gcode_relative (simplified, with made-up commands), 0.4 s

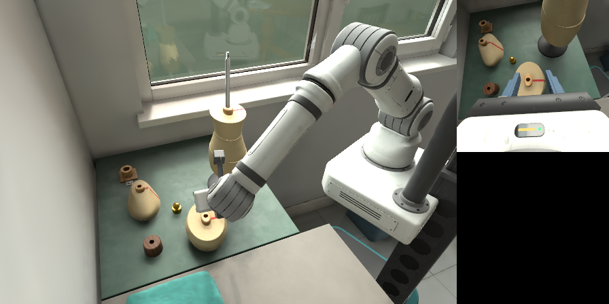R 260 565 165, 63 -30 -71, -43 -90 0, 53. Base. Camera -158 886 721, 59 -53 -61, -66 -75 0

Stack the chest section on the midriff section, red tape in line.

G91 G1 X-10.2 Y25.2 Z-39.1 A-0.8 B-1.0 C-3.0 S52.6
